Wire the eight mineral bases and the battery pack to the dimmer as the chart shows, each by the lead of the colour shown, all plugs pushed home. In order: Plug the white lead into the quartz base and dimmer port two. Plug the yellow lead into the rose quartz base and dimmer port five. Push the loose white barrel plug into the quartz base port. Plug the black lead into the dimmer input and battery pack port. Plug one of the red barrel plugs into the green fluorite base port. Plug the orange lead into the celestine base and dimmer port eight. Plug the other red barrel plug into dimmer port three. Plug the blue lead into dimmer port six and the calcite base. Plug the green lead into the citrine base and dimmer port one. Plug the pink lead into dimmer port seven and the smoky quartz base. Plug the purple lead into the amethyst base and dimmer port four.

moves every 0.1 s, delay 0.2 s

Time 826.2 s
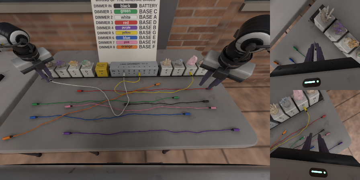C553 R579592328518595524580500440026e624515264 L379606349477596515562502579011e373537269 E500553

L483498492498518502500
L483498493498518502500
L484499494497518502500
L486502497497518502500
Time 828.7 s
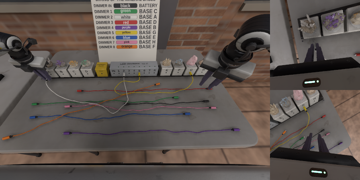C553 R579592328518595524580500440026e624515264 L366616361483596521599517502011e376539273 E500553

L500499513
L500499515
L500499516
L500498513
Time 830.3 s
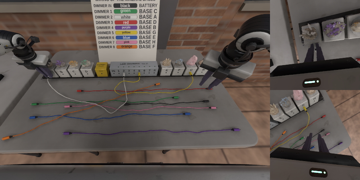C553 R579592327518595524580500440026e624515264 L366616366482596522598517502011e379540277 E500553

L500500498499500499508
hold
hold
hold
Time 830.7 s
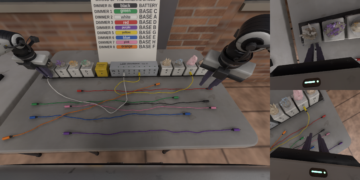C553 R579592327518595524580500440026e624515264 L366616366483596522599517502011e380540277 E500553

hold
hold
hold
L501496499
L502491496500500500507
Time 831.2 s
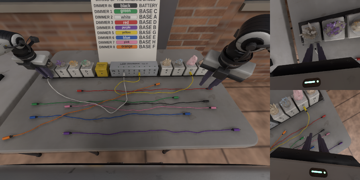C553 R579592328518595524580500440026e624515264 L366616366483596521599517502019e379540277 E500553

R501501500500501500500 L502483490501498500500
R501501500500503500500 L502475484501495500500
R502502499500505499500 L507469480501491499500
R503503499500507499500e497496504 L514470478500488499500
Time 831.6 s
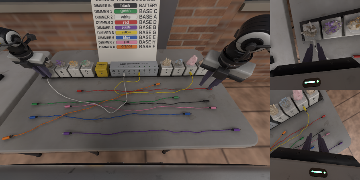C553 R580592328518595524579500439026e624515264 L366612364483596522599517503019e377538274 E500553

R503503500501508499500 L527479480500487499500
R503503501501508499500 L539490483501486498500
R503504500500508499500 L547498485501485498500
R503504500500508500500 L551501487500485498500
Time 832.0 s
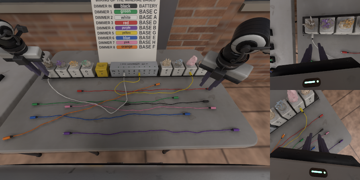C553 R581594327522595522572499431026e623515265 L376600354480596521596515522026e372534267 E500553

R503504499501508500500 L553502487500486498500
R503504499501508499500 L553502487501486498500e511498517
R502503499500508499500 L553502487501486498500
R502503500500508499500 L553502487500486498500
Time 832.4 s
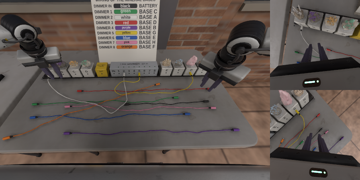C553 R582596327525595520563500422026e622515267 L398600348478596518589512543026e374534270 E500553

R503504500500508499500 L553502487500485498500
R503504500501508500500 L553502487501485499500
R503503499501508500500 L553502486501486499500
R503503499500508499500 L553502486501486498500e529500525
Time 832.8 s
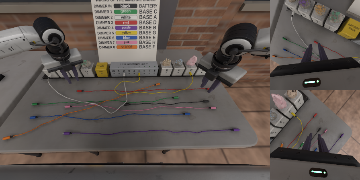C553 R583597327529594517554499416026e620515269 L418601343477596515580510560026e381534279 E500553

R502504499500508499500e496499505 L552502487501486498500
R503504500501508499500e496497504 L552502487501486498500
R503503500501508499500 L553501487501485498500
R503503499500508499500 L552502487501485498500
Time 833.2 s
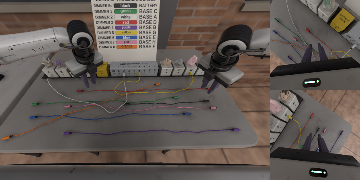C553 R584599327531594513542499409026e619515271 L445601336476596511563507577026e394535290 E500553

R503504499500508500500 L553502487501486498500e541498518
R502504500500508500500 L553502487501486499500e544493516
R502503500500508499500 L553501487502486499500e545495513
R502503499501508499500 L552502487502486498500
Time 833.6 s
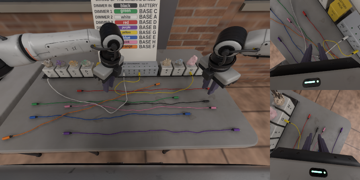C553 R586600326534594510530499405026e618515273 L468602330476597507544504589026e411535299 E500553

R503504499501508499500 L552502487501486498500
R503504499500508500500 L553501487501486498500
R502505499500508500500 L550503488502487498500
R502507500501507499500 L544506489502489498500
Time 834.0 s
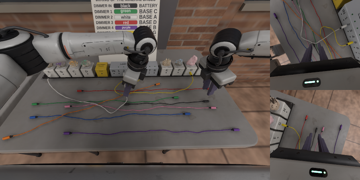C553 R587602326536593506518500402026e616515275 L491603324476597504524502597026e432535304 E500553

R501511500500504499500 L531510493501492498500
R501514500500502500500 L518513496501495499500
R500513500 L508513499
R500509500 L502510500
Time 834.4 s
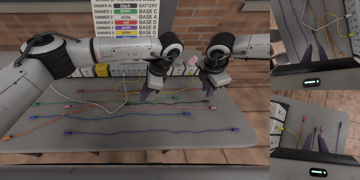C553 R587606326537593503509499400026e615517277 L508606320477597502509500600026e449537303 E500553

R500505500 L499505500
hold
hold
hold
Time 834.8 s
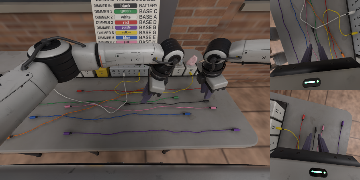C553 R588609326537593503509500400026e615519277 L509610320477597502508500600026e451540303 E500553

R504503500500501500500
R508507500
R513514500500502500500e506511496
R517519500500502500500e508518495
R517523501500502500500e506514496
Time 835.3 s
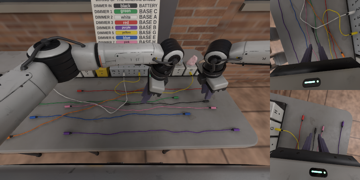C553 R589611326537593503508500400026e615520277 L509610320478597502508499600026e451540303 E500553

R513524501500503500500e502509499
R508520500e500508501
R504516500
R502510500
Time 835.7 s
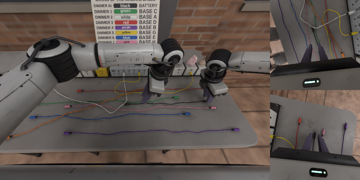C553 R596620326537593501504500400026e617525276 L509609320478597502508499600026e451540303 E500553

R501506500
hold
hold
R500500500500500500474
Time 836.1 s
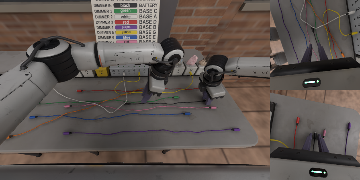C553 R597625326537593501503500400025e617527276 L509609320478597502508499600026e451539303 E500553

hold
hold
hold
hold
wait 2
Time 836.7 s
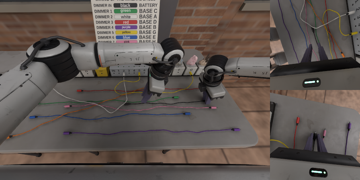C553 R597625326537593501503500400011e617527276 L509609320478597502508500600026e451539303 E500553

hold
R500501500501500500510
R500501500500500500508
hold
hold
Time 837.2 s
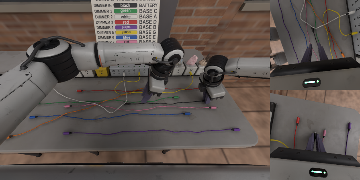C553 R597625326537593502503500400010e617527276 L509609320478597502508499600026e451539303 E500553

hold
hold
R499500500
R496500500
R494500500
